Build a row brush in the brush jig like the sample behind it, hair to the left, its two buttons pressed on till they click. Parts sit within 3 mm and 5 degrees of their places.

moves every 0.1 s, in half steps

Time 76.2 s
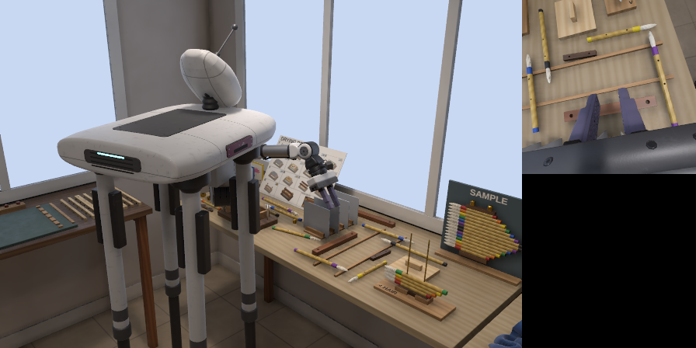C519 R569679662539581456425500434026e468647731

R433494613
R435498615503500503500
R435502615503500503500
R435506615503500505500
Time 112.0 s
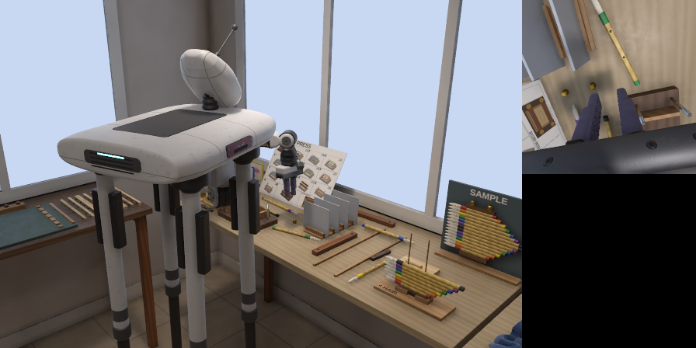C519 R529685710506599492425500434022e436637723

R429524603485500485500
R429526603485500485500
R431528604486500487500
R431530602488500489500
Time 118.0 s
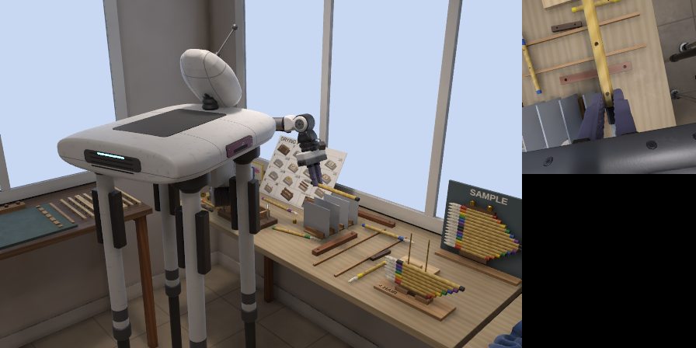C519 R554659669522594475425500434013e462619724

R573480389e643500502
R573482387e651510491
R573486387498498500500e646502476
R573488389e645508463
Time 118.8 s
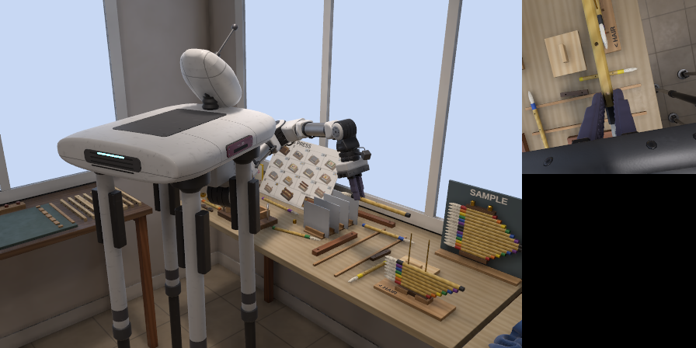C519 R583654623522594474425500434013e519619709

R573500389e607510412
R573502389e600514407
R572506391e584506401
R572508393
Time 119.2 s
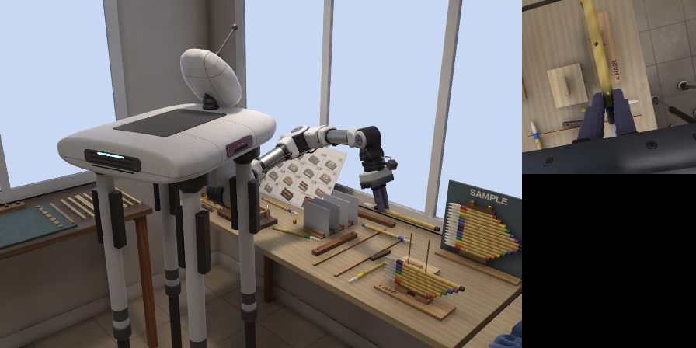C519 R598655600522594475425500434013e540620690

R563514407
R550522427
R532528458
R515528485
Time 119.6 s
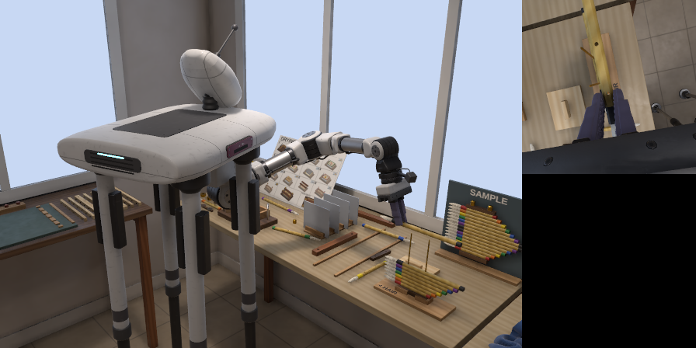C519 R608660583523594475425500434013e549621674

R504518499498498500500
hold
R502500502500500500500
hold
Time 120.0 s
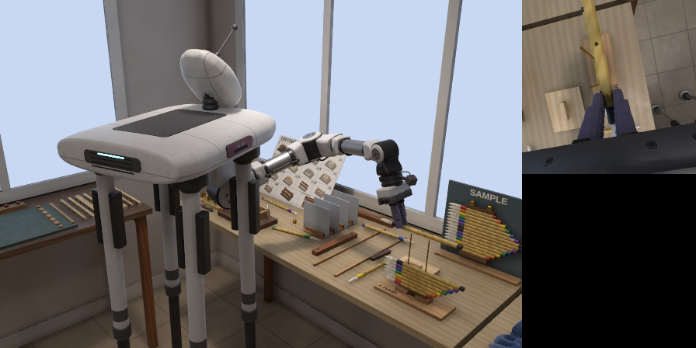C519 R608661583523594475425500433013e549622674

hold
R515504505
R532510511
R536514514
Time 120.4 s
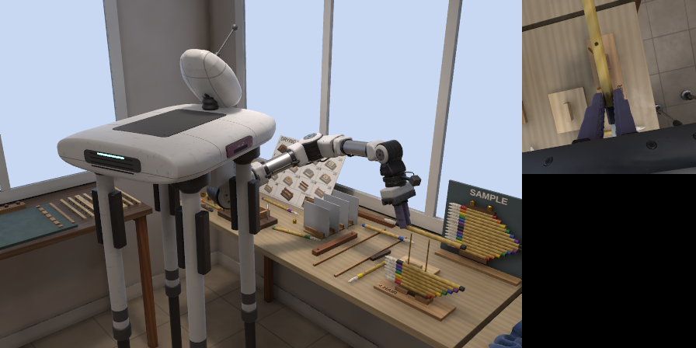C519 R612663585523594475425500433013e550623674

R530512513
R517510506
R508512502
R502514500
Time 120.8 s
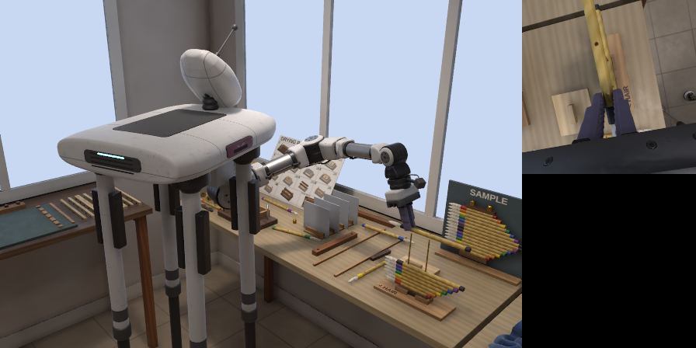C519 R615665586523594475425500433013e551625673

R500512500
R498512500
R498510500
R500508500
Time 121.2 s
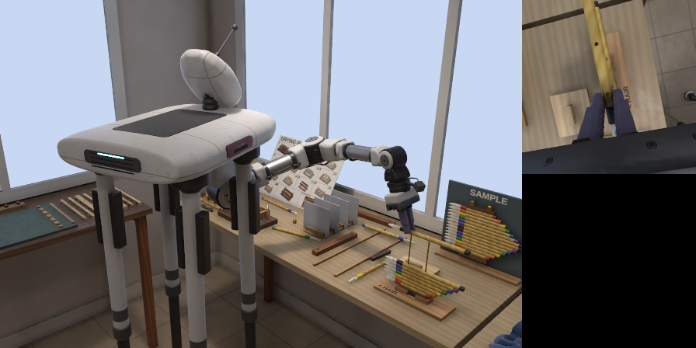C519 R615667586523594475425500433013e551626674

hold
hold
hold
R500518500
R500542500
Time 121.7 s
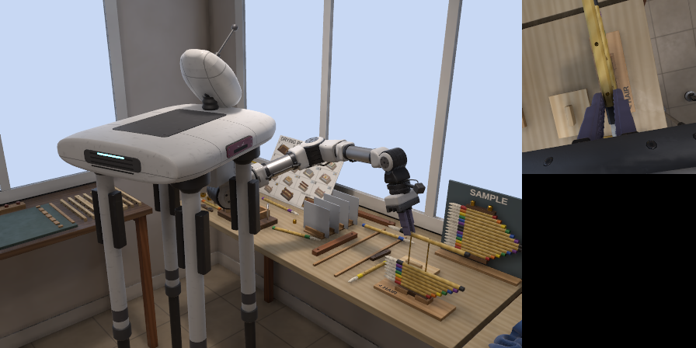C519 R615670586523594475425500433013e551627674

R500572500
R500588500
R500588500
R500576500
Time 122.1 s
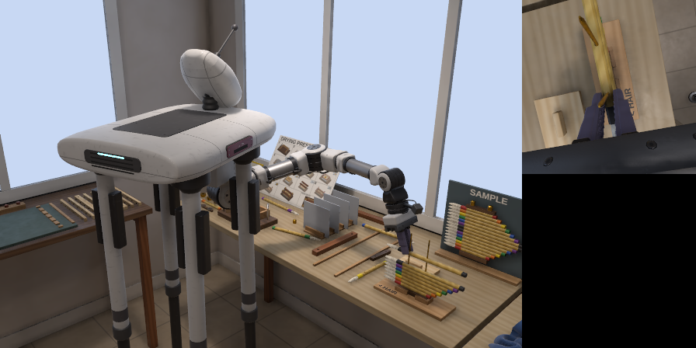C519 R615685586523594474425500434013e552634676

R500554500
R500534500
R500516500
hold
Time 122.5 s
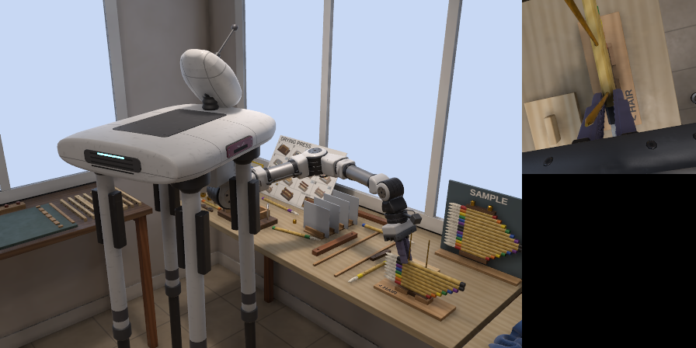C519 R615693586523594474425500434013e552638676

hold
R500500500500502500513
hold
R500500500500500500500
hold
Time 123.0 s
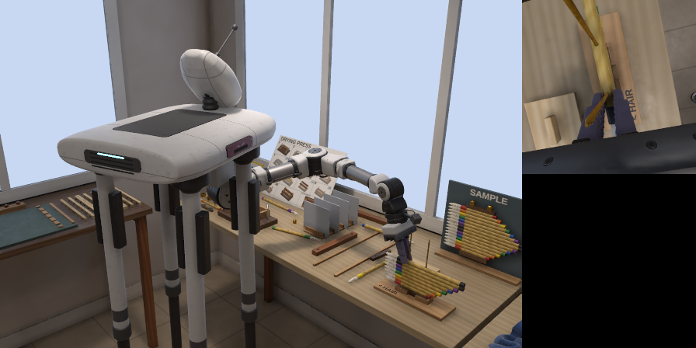C519 R615693586523594474425500434013e552638676

hold
hold
R495494505
R486486516
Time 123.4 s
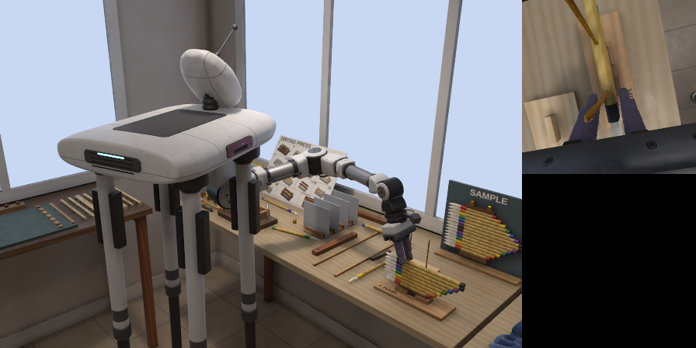C519 R615693586523594474425500434026e552638677

R473474539500496500500
R461464569500488500500
R449458595500478500500
R444460611498464500500e427468593
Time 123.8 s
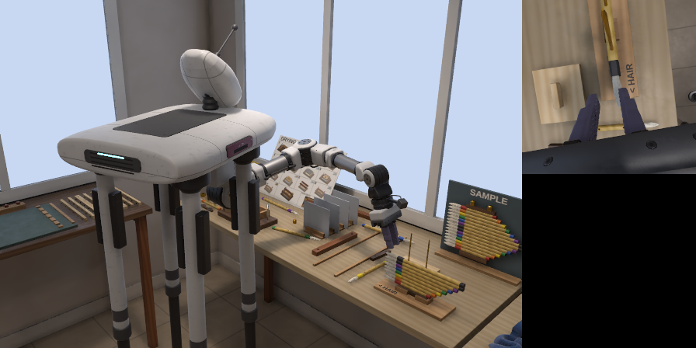C519 R606685601526594477433500426026e544633689

R444464619498452500500e417468591
R444468621498444498500e411466583
R445470623498438498500
R445474623498434498500
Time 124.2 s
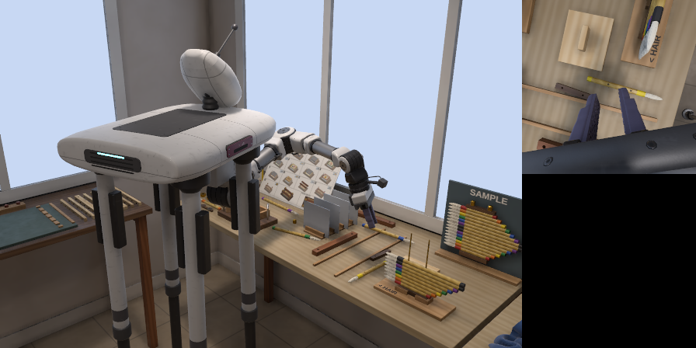C519 R595678626535593487467500406026e526626707

R445478623500430498500
R445480623500428498500e414492549
R446484619500426498500e421504545
R446488617501426496500e421496534
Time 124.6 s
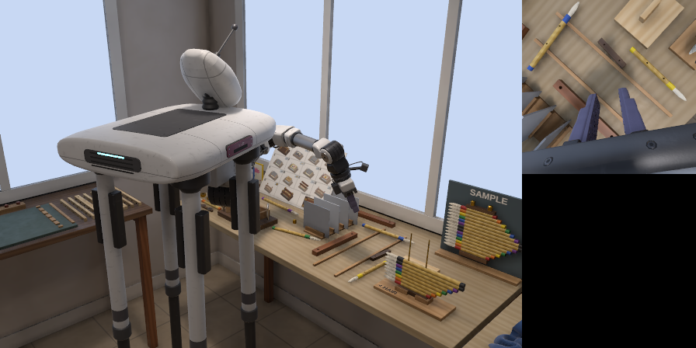C519 R584674650539592506517500401026e508623717

R447492615503426497500e421484526
R447496613503428497500e433508527
R448498612502428498500e440514524
R448504612502428498500
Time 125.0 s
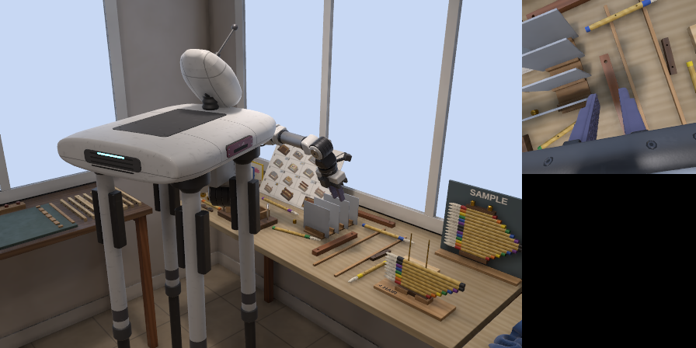C519 R573673673533591526563500422026e493623723

R446506611503426497500
R444508609505426497500
R442514608504428499500
R442518608504428501500
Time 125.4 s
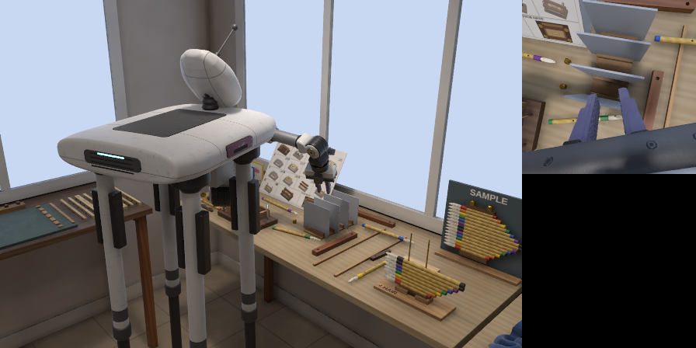C519 R561676696517590541593500463026e480621725

R441522612504428499500
R439524612504428499500e454506505
R437530613504428501500e459502501
R437534613504430501500e462496498
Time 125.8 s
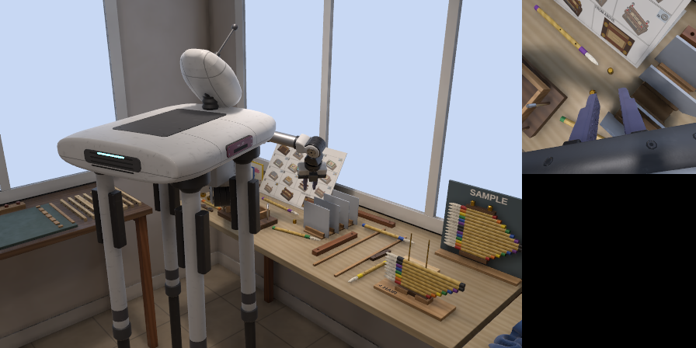C519 R550680716497589546600500507026e470621725

R437538613504434501500
R437544611504440501500
R441556606503446503500
R447570597503452503500
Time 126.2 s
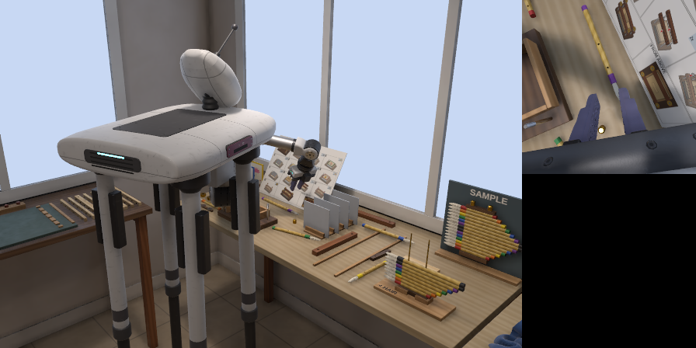C519 R538690739476587542587500549026e464624726

R459580575504464501500
R476586544502480500500
R490576518500492500500
R499554506
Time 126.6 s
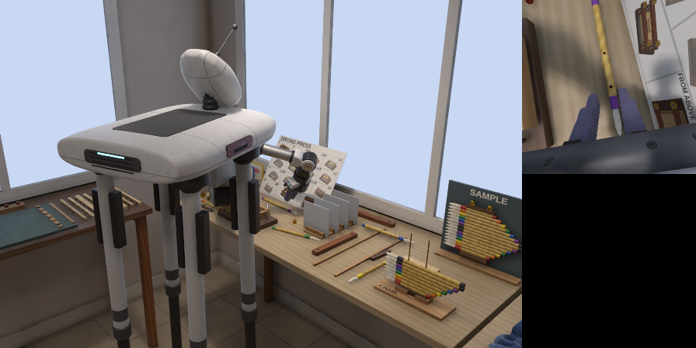C519 R531706749468587538577501564026e463632728

R500530502
hold
hold
hold
R491510514500502500500
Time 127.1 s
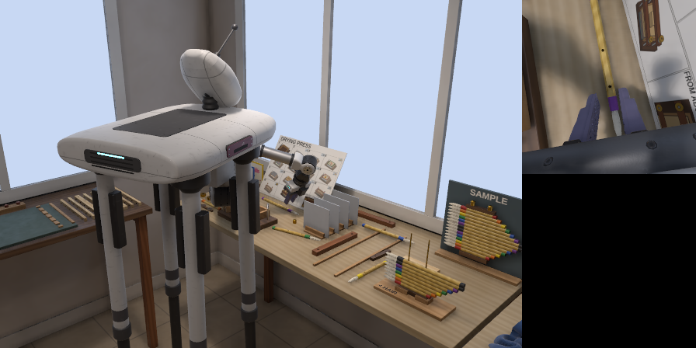C519 R531710750468587538577500564026e463634729

R480522526500504500500
R481534523
R492536509
R502532500
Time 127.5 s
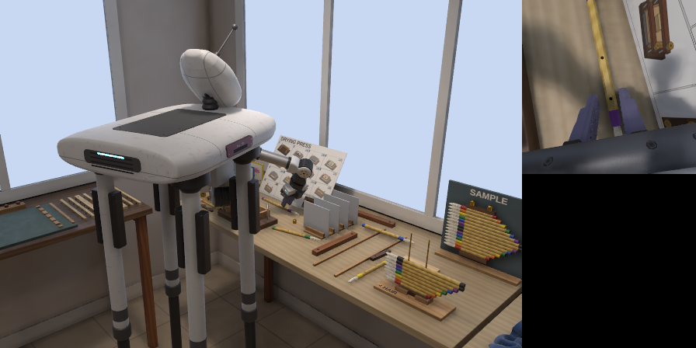C519 R528715753468587538578500563026e461637729

R502524498
R500516500
R500510500
hold
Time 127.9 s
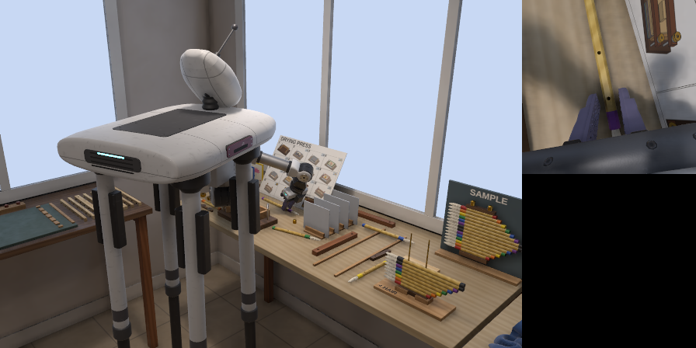C519 R529720753469587539578500563026e462639729

hold
hold
R500500500500500500474
hold
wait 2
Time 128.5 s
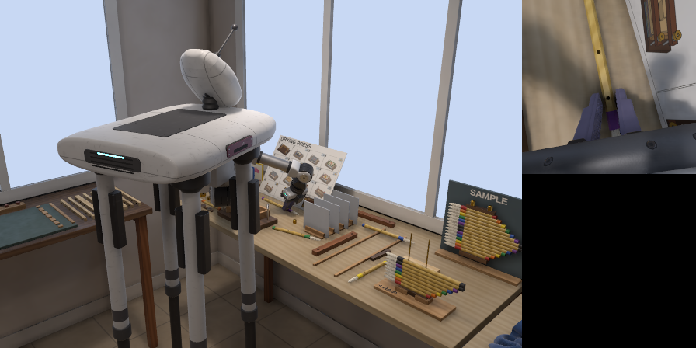C519 R529720753469587539578500563014e462639729

hold
hold
R500490500
R500474500
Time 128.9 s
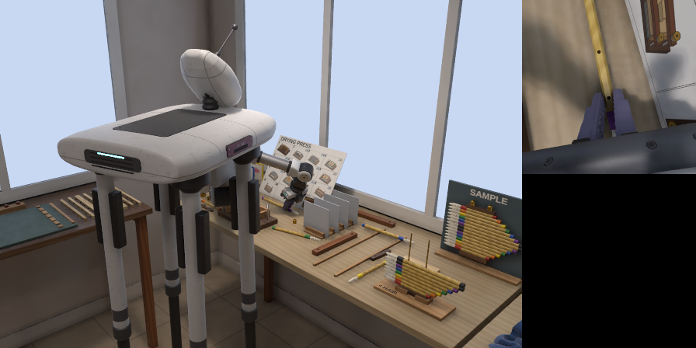C519 R529718753469587539578500563013e462639729

R500446498
R501412496
R507390485500504500500
R515382468500514500500
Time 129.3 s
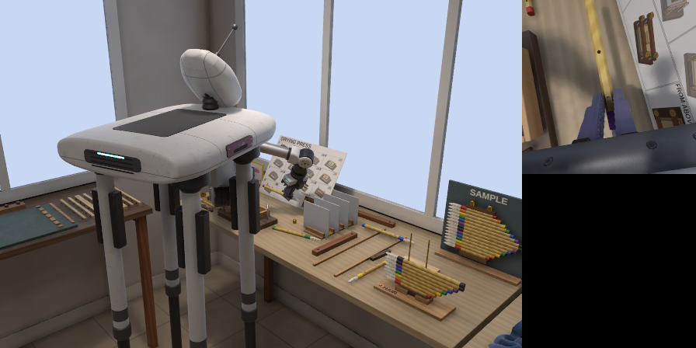C519 R530700751470587539579500561013e460630727

R528392447500526500500
R539406424500536500500
R549426406500544502500
R555444395500552502500
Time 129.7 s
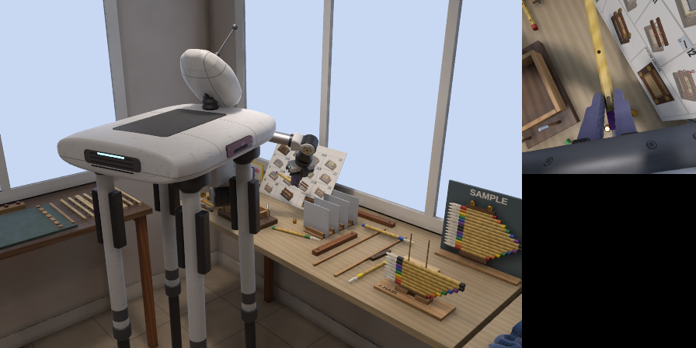C519 R538682735481587546593500538013e460619724

R558456392500558500500e528480494
R561462388500562500500e531486496
R561466386500564500500e537490498
R561470384500566500500
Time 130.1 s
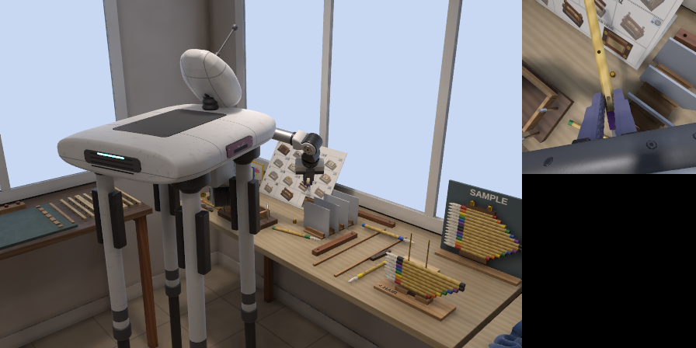C519 R549675715500586550600500500013e467615723

R561474386498568500500
R561478386498570500500e555528512
R561480388500572500500e562540515
R558480390500572500500e562530507
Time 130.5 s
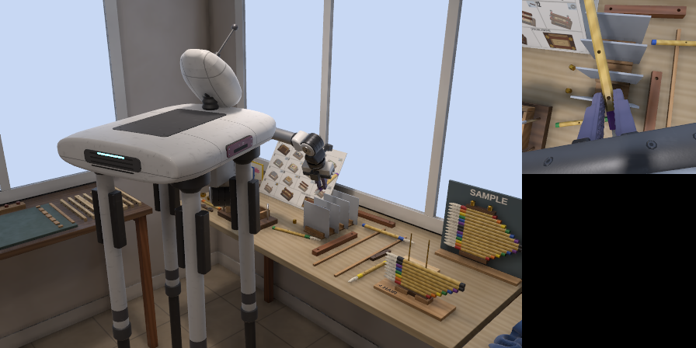C519 R562669689526586543585500447013e478618724

R556480389500570500500e560512496
R555480387498570500500
R555482387498570500500
R553482387498570500500
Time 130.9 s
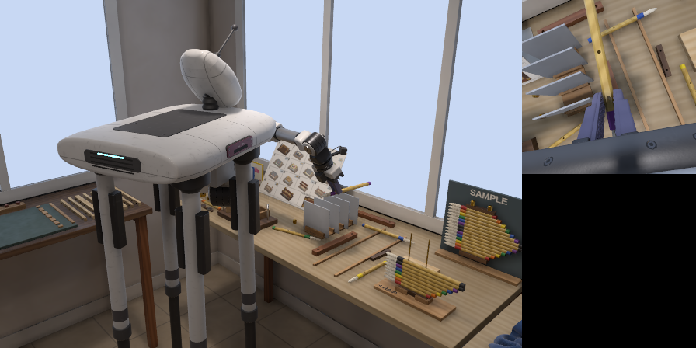C519 R573665666543587525549500413013e491620723

R553484385500570500500
R554482383500570500500
R554482381498570500500
R553484378498570498500
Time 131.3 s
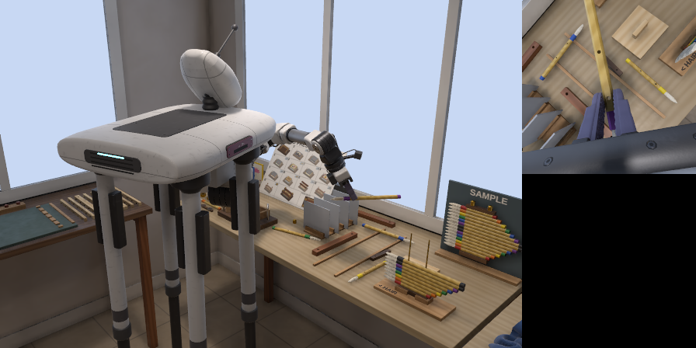C519 R584662642549587501501500400013e506623718

R551484376498568498500e588524461
R551484374500566500500e594524453
R551484374500564500500
R551486374498560500500
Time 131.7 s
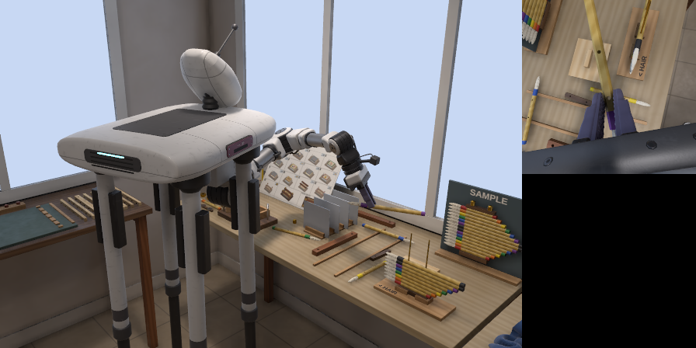C519 R595659616544587478456500410013e525627708

R551488376498554498500
R551490376498550498500
R549494386500542498500
R541504402500532500500
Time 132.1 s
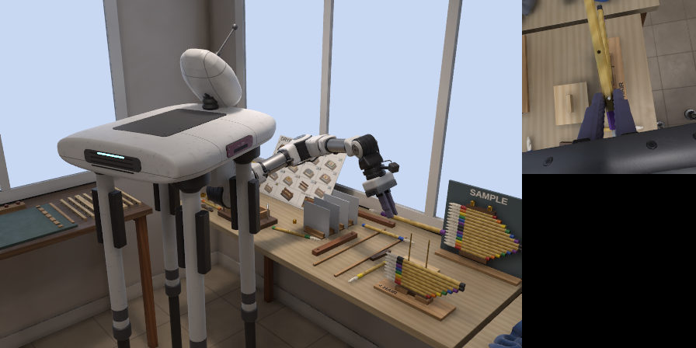C519 R605657591535587465429500430013e542629691

R529512432498518500500
R515522466498508500500
R508520491
hold
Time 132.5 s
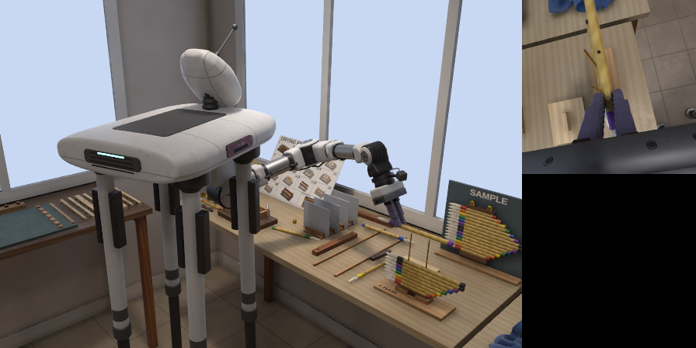C519 R608661585533587462425499434013e547631684

R500502500
hold
hold
R520504500
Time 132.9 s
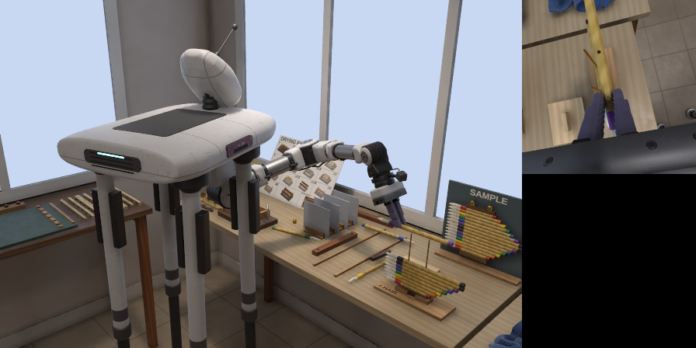C519 R608661584533587462425500434013e547631684

R539508500
R545510499
R536510502
R520510500
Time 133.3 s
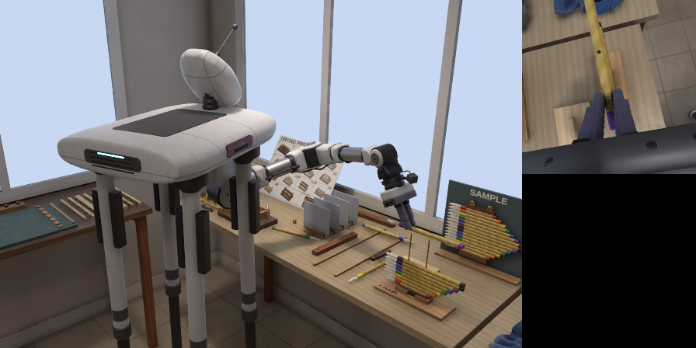C519 R616663584533587462425499434013e549633681

R508512502
R502512500
R500512502
R500512500
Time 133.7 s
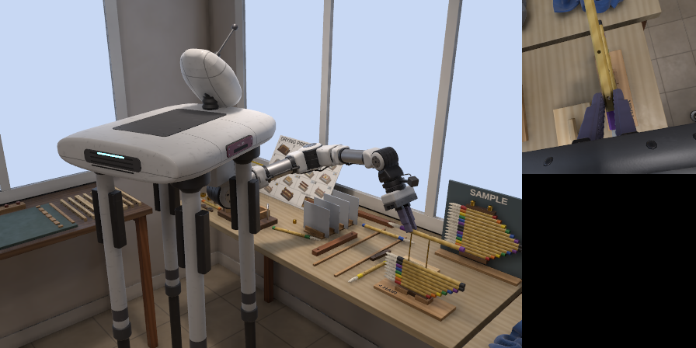C519 R616666585533587462425499434013e550634681

R500510500
R500506500
R500502500
R500500500502500500500
